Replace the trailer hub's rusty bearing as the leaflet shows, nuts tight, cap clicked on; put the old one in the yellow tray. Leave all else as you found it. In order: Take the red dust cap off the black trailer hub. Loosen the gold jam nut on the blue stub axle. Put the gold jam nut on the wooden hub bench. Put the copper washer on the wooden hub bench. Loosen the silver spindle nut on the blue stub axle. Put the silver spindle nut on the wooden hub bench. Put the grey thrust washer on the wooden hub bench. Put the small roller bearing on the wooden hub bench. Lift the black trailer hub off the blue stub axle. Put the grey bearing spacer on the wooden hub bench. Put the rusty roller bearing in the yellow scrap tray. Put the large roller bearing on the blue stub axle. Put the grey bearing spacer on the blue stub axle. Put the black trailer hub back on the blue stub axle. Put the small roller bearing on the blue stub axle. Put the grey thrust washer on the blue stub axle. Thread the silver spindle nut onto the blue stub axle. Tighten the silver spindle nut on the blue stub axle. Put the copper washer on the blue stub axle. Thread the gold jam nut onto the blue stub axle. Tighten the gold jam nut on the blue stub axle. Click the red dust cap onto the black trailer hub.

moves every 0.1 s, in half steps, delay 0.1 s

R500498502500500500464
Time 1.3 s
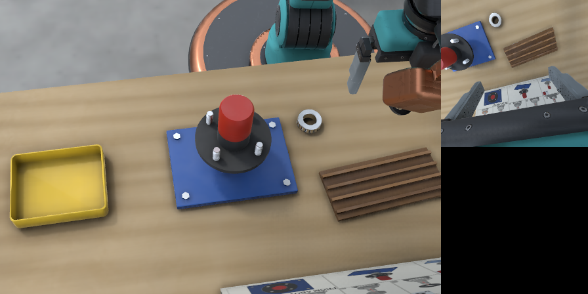C560 R566657365500600500599500510110

R492498503
R479498506
R453498511
R424498518
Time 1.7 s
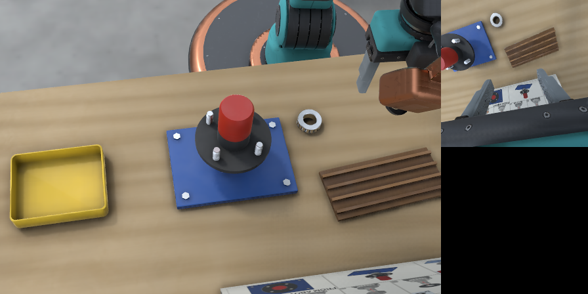C560 R564657365500600500599500510074

R397498523
R380498528
R373500527
R368500529
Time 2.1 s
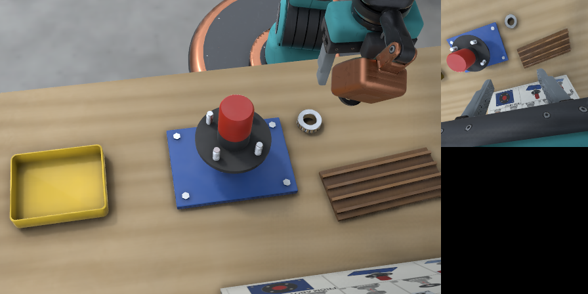C560 R549657369501600500599499510074

R366500529
R366498529
R377498528
R389500525
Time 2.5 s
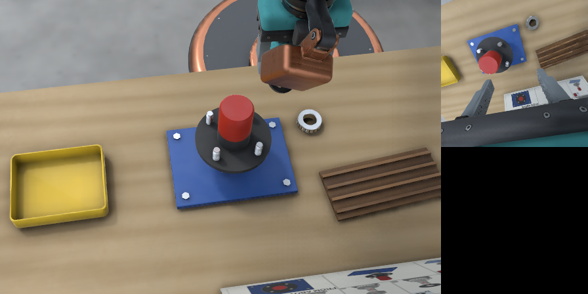C560 R528657373501600500599499510074

R411500521
R436500516
R461498510
hold
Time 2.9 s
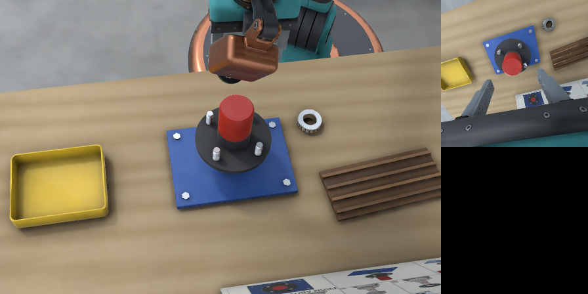C560 R514657376501600500599499510074

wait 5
R502496502
R502496504
hold
R502496504
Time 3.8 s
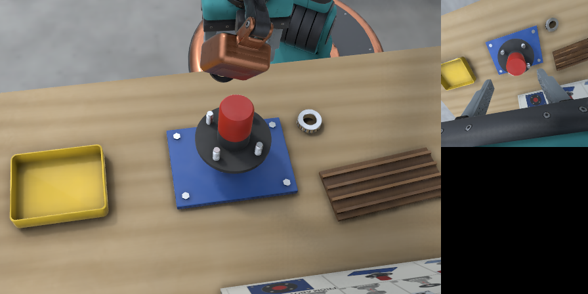C560 R512657376500600500599500510074

hold
hold
E503497
E519481
E549452
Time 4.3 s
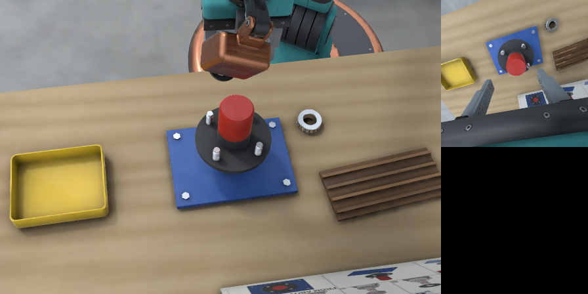C560 R512657376500600500599500510074

E584417
E614386
E633367
E636364
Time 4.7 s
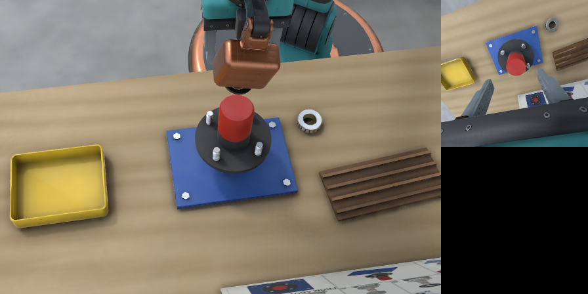C560 R512657376500600500599500510074

E624377
E597404
E561440
hold
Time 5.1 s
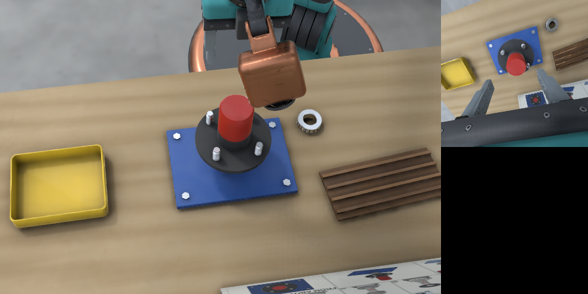C560 R512657376500600500599500510074

hold
hold
hold
hold
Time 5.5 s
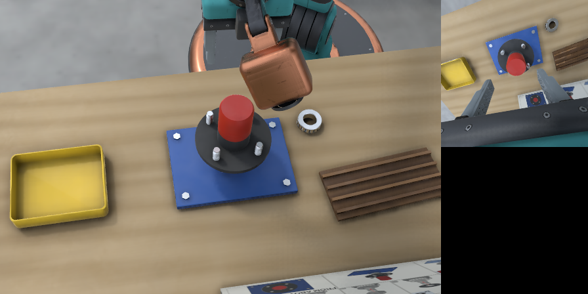C560 R512657376500600500599500510074

hold
E499502
E492516
E478544
E461579
E445611
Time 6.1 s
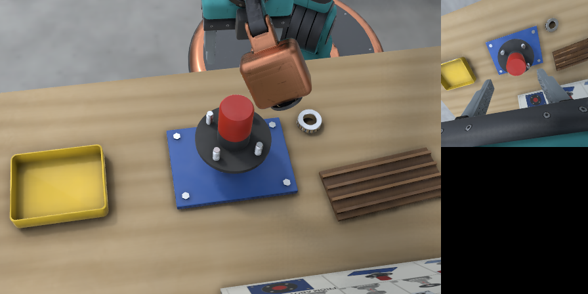C560 R512657376500600500599500510074

E435633
E430643
E433637
E442618
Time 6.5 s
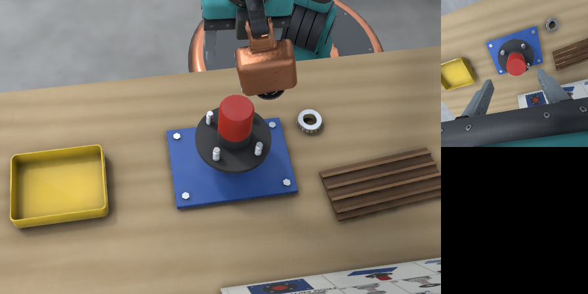C560 R512657376500600500599500510074

E458586
hold
hold
hold
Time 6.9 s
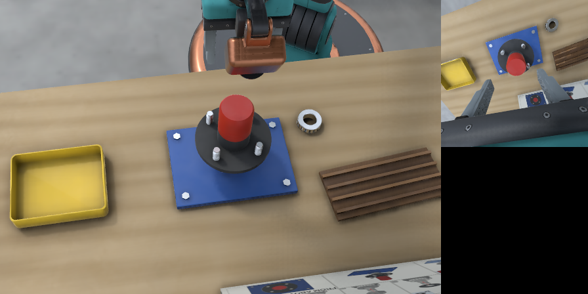C560 R512657376500600500599500510074

hold
hold
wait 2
R502508498498514500500
R502520496498528500500
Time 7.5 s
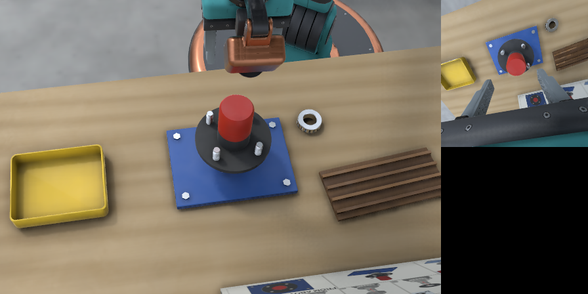C560 R512657376500600500599500510074

R505534494498546500500
R504540492500556500500
R504544492500566500500
R503546490500570500500
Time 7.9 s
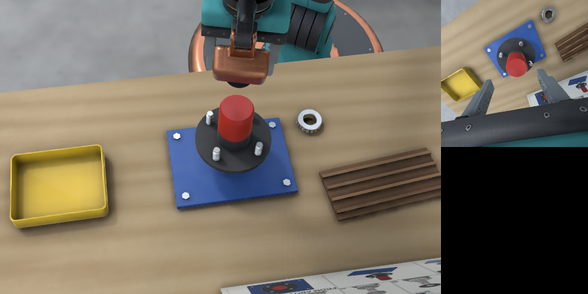C560 R512662375500600500599500486074

R502546491500574500500
R503546491500574500500
R503546492500572500500
R502546492500568500500
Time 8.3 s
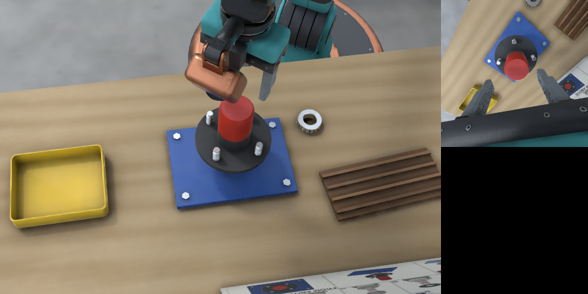C560 R513670373500600500585500448074

R503546493500558500500
R502548496500548500500
R503558497500532500500
R503564500
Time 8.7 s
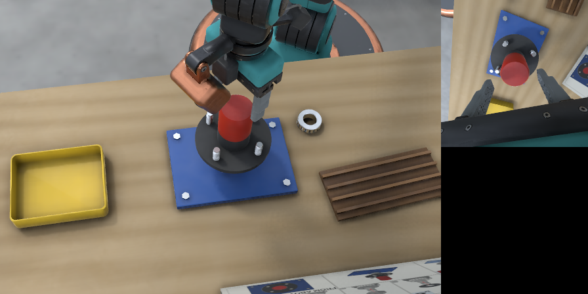C560 R513678372500600500564500423074

R502560501
R502546501
R500526503
hold
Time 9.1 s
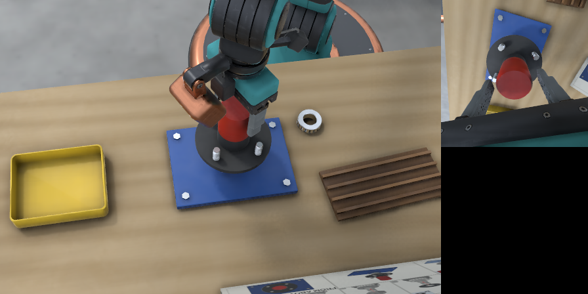C560 R513687371501600500560500420074

hold
hold
hold
R502498501499500502460
R502498501499500502460
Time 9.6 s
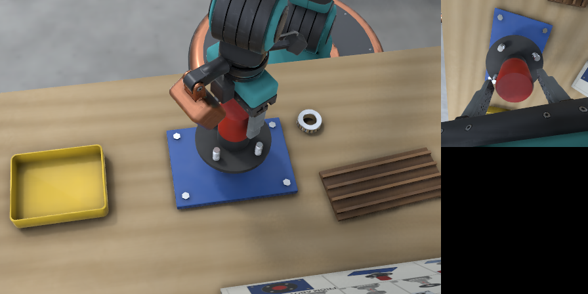C560 R513688372500600500561500420073

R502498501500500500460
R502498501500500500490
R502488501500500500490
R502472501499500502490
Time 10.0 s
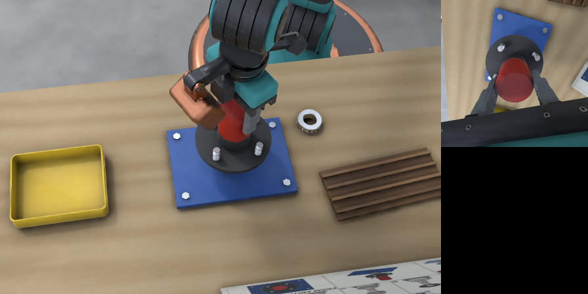C560 R513688371500600500561500420055

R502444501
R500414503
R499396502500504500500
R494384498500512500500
